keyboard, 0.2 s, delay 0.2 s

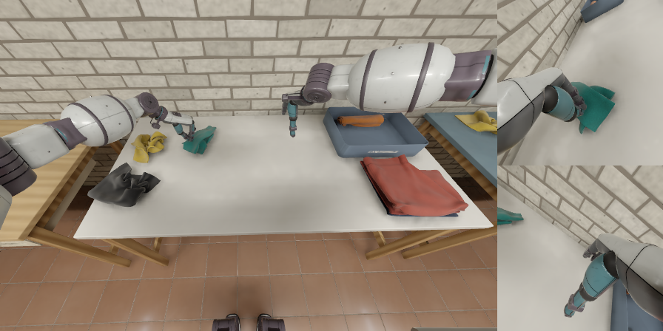R 169 480 613, -1 100 0, -13 0 99, 85, tips 21 -14 152, 22 129 153, 8 54 93. L -305 625 668, 0 100 0, -82 1 -57, 0, tips 19 -57 152, 30 -64 155, 6 -61 154. Base. Head 0 52. Camera 1482, 0 79 62, 100 0 0

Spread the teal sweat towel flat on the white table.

R> x1 L> d2 r2 i1 q4 l1 thumb 0 2 0 index 0 -2 -1 middle 0 -2 0
